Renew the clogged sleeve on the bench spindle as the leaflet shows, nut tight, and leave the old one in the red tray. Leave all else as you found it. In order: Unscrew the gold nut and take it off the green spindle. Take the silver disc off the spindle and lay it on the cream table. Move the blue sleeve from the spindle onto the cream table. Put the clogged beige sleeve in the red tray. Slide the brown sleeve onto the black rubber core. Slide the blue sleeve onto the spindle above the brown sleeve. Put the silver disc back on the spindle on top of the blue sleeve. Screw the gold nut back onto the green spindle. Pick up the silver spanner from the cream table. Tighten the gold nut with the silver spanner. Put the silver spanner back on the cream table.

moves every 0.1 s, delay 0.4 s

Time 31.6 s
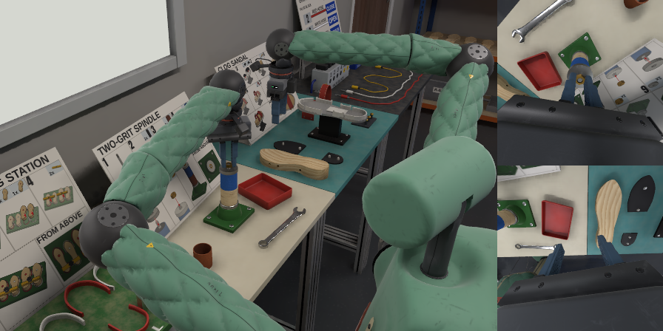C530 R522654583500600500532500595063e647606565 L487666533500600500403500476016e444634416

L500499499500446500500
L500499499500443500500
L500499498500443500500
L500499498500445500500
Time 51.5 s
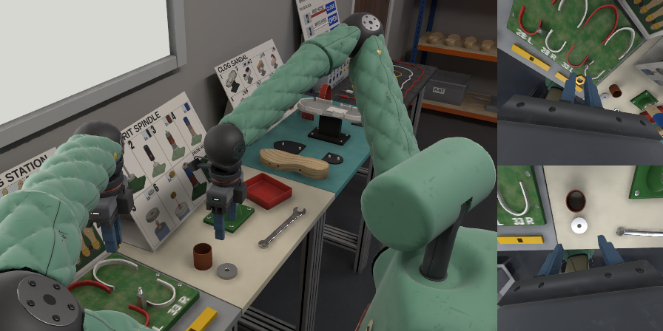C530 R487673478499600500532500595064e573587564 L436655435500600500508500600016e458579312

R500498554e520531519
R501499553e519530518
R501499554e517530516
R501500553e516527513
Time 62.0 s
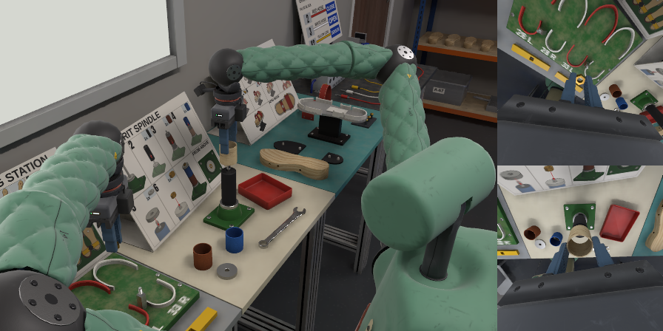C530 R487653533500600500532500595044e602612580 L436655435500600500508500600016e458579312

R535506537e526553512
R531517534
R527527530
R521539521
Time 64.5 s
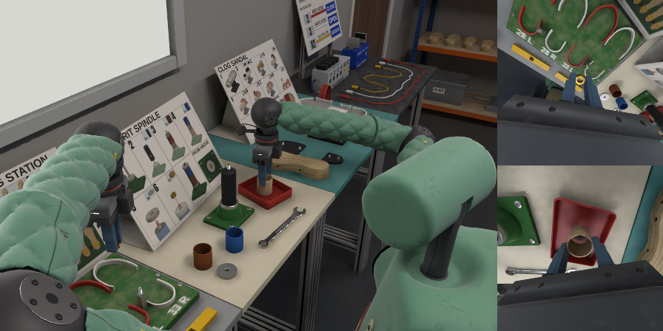C530 R512697563500600500532500595044e630678588 L436655435500600500508500600016e458579311

hold
hold
R501498499
hold
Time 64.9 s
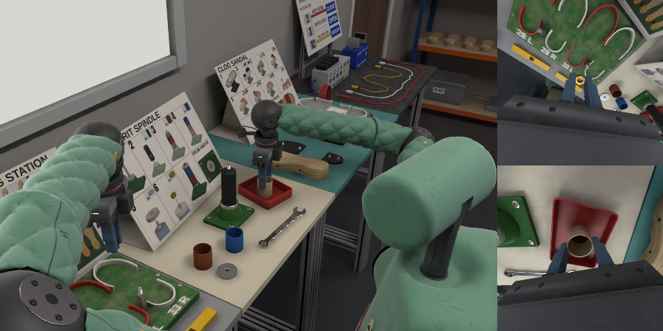C530 R512698563500600500532500595044e630678588 L436655435500600500508500600016e458579311

hold
hold
R501488499
R501477499
R501462499
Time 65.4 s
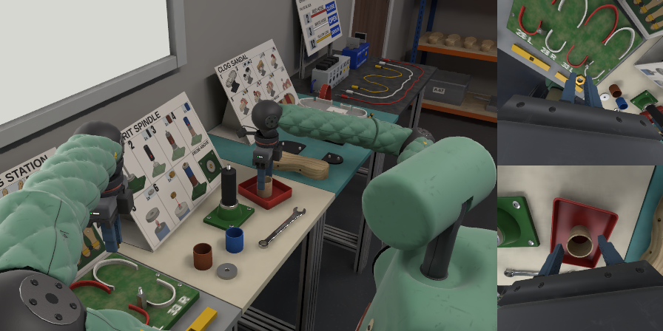C530 R512698563500600500532500595064e630679588 L436655435500600500508500600016e458579311

R501452498
R500446498
R500446497
R496451489e489452499
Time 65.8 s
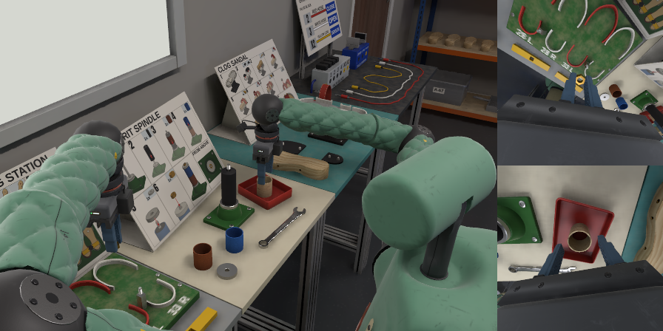C530 R512692563500600500532500595064e629677589 L436655435500600500508500600016e458579311

R490458478e485448498
R482473465e481446497
R478489456500500500504e478447495
R476497451e474447493
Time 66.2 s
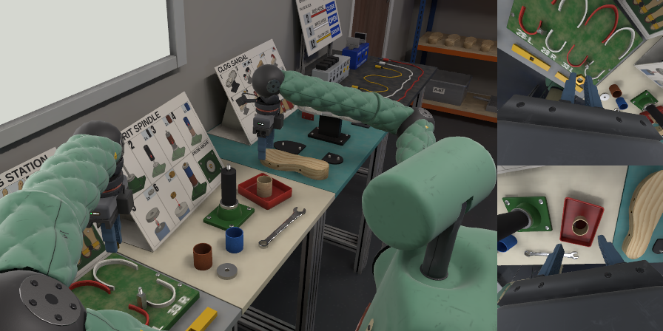C530 R512670562499600500532500595064e627662589 L436655435500600500508500600016e458579311

R477499452e473451492
R477499452500500500497e468451490
R477499452e465453488
R476499452e463454486
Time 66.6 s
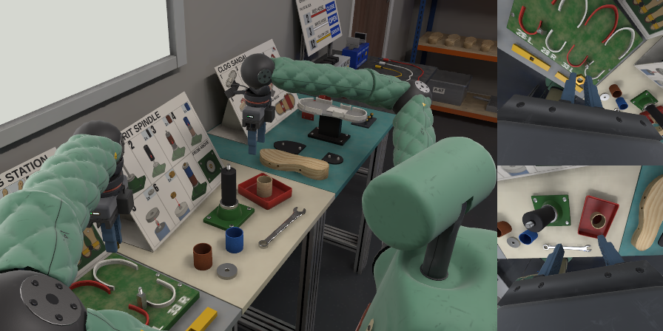C530 R504661547500600500532500595068e620640588 L436655435500600500508500600016e458579311

R476499451499500501500e461457485
R476499452e459460483
R476499453e457463481
R476499452e455465479
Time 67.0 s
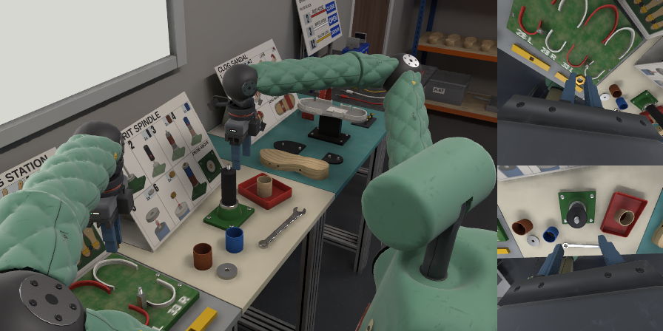C530 R494661527501600501532499595065e608619583 L436655435500600500508500600016e458579311

R476499451499500501505e453467476
R477501453e454472476
R477506455e453476476
R483523465e457488484
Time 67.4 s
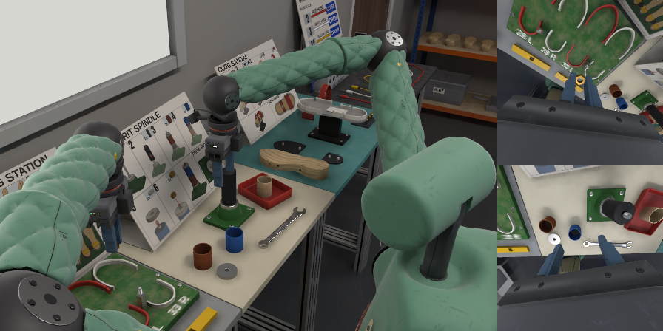C530 R484661506500600501532499595065e592601575 L436655435500600500508500600016e458579312

R490538478e463500492
R496547491e471509500
R500548498e475513503
R502538500500500500503e480512504
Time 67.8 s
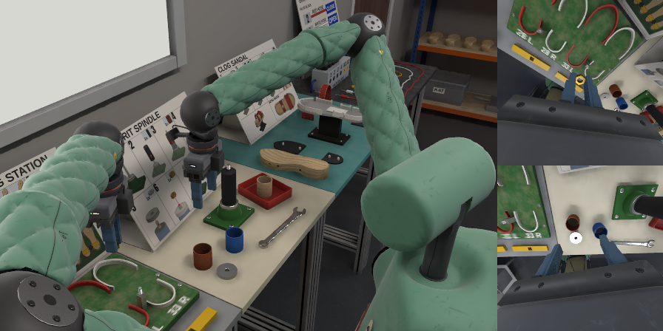C530 R474664487500600500532500595070e574587564 L436655435500600500508500600016e458579312

R501526499e484509503
R501513498
R501503499500500501494
hold
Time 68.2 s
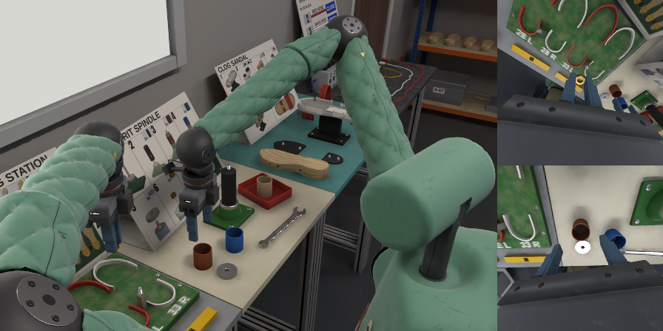C530 R472684483500600500532500595070e562588562 L436655435500600500508500600016e458579312

hold
hold
hold
hold
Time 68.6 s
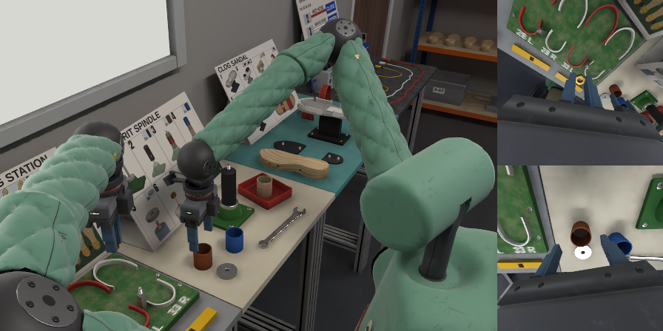C530 R472689483500600500532500595070e560590563 L436655435500600500508500600016e458579312

hold
R500505499
R500511499500500500494
R501516499
R501517499500500500493
R501514499
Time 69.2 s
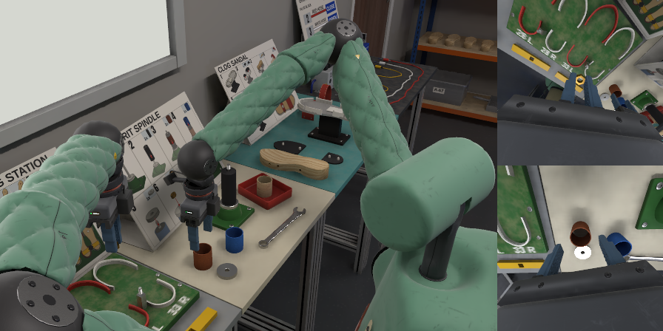C530 R472689483500600500532500595067e560590563 L436655435500600500508500600016e458579312

R501510499
R501505499
hold
hold
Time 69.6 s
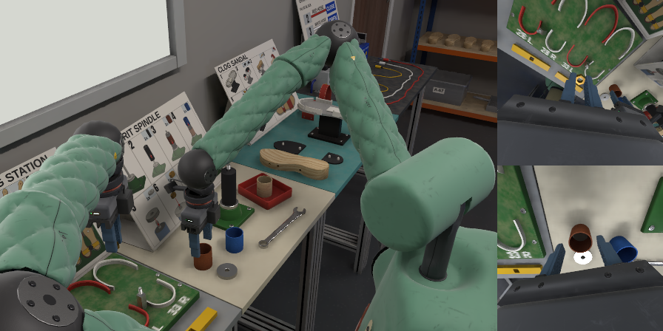C530 R472696483500600500532500595060e557592563 L436655435500600500508500600016e458579312

R501498499501500500476
hold
R500498499500500500500
hold
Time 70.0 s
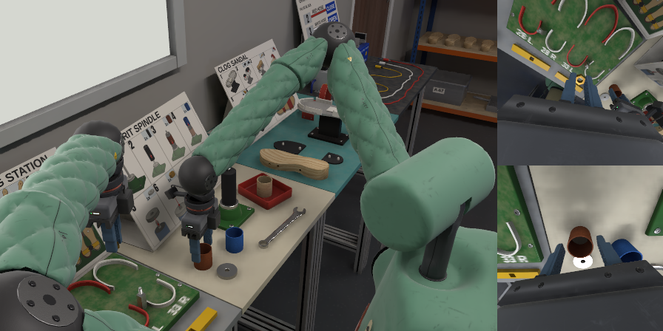C530 R472699483500600500532500595060e555593563 L436655435500600500508500600016e458579312

hold
R501499498
hold
hold
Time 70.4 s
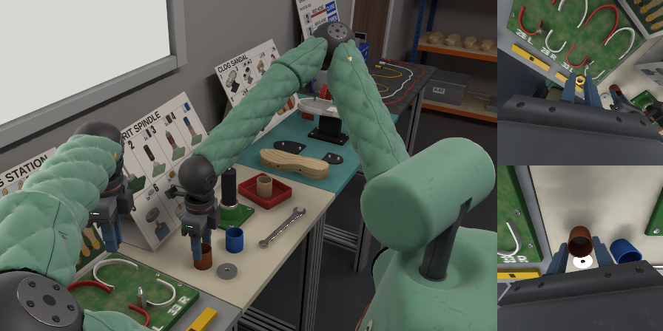C530 R472699484500600500532500595045e555592563 L436655435500600500508500600016e458579312

hold
R501487499
R501474499e506498501
R500459499e511495500
R501449499e514491497
R501444499e515489495
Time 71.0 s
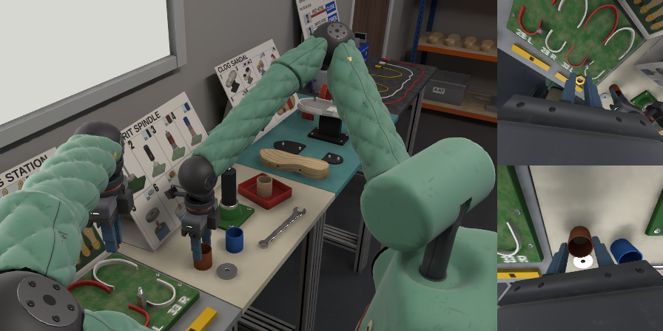C530 R472699483500600500532500595045e555592563 L436655435500600500508500600016e458579312

R501442501e516489495
R503446509e518494499
R506450518e522499504
R510460531e526508511
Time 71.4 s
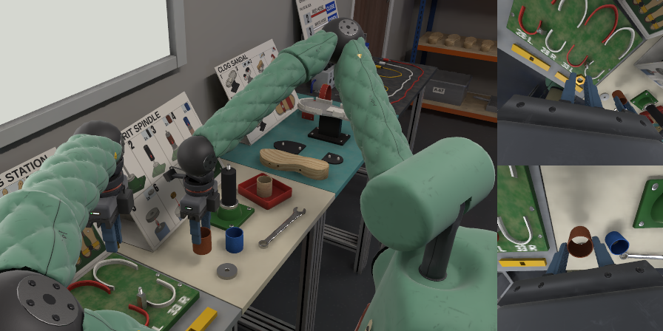C530 R472684484500600500532500595045e562589563 L436655435500600500508500600016e458579312

R514470542e529516516
R516483548e530524520
R517492551e529528521
R517497552e528532521
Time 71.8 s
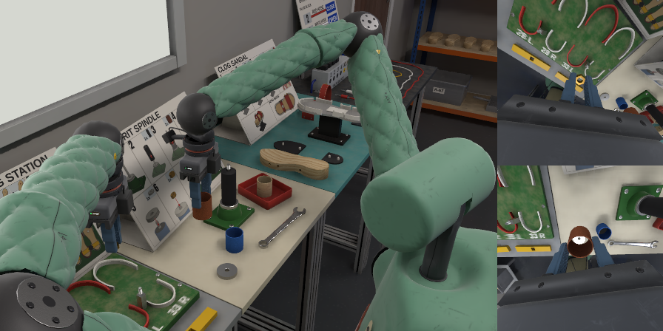C530 R473661488500600500532500595045e573586563 L436655435500600500508500600016e458579312

R517499552
R516501549
R515504545
R509511527
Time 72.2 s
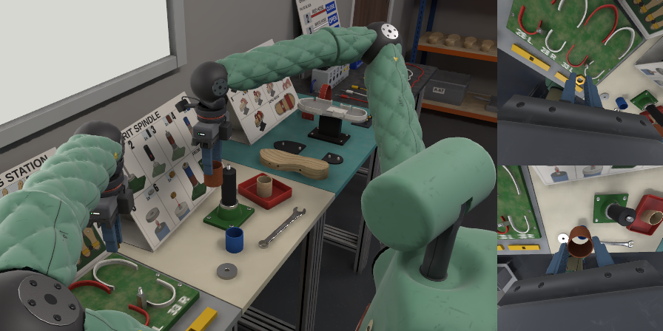C530 R479652508500600499532501595045e589596572 L436655435500600500508500600016e458579312

R504517510
R500512500e495507504
hold
hold
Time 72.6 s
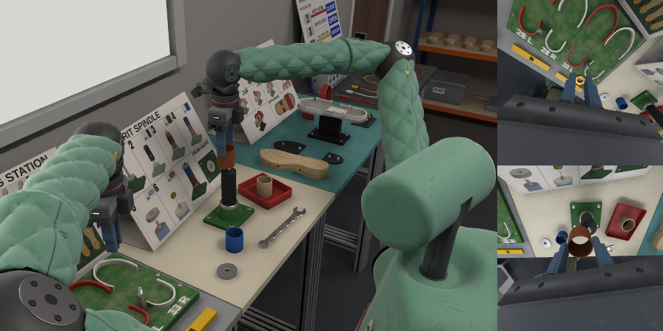C530 R486653530500600499532501595045e601610579 L436655435500600500508500600016e458579311

hold
R501502499
R501505500
R501507500
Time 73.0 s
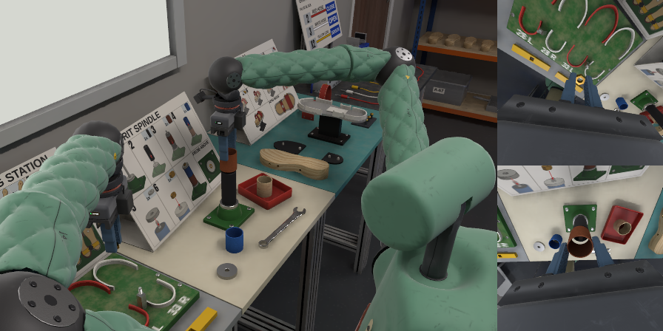C530 R486658533500600500532500595045e602614581 L436655435500600500508500600016e458579311

R501506499
hold
hold
hold
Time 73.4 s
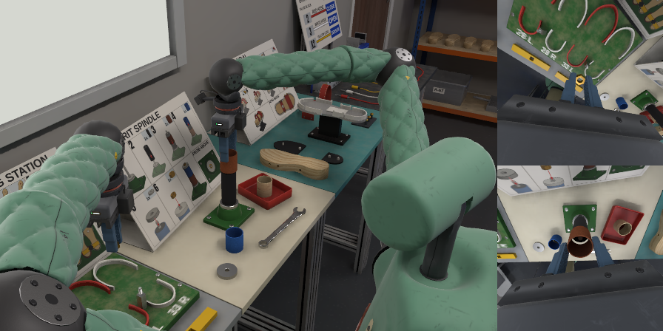C530 R486660533500600500532500595045e602614582 L436655435500600500508500600016e458579312

R501507499
R501516499
R500524499
R500527498
